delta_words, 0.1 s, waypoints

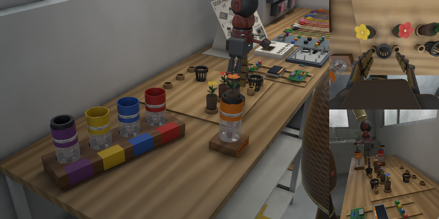R 235 511 1114, 0 100 0, 53 0 85, 76. Base. Camera 614, -1 47 88, 100 3 0

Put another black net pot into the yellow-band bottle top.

R down 19 away 2 tipaway 0 B500501500
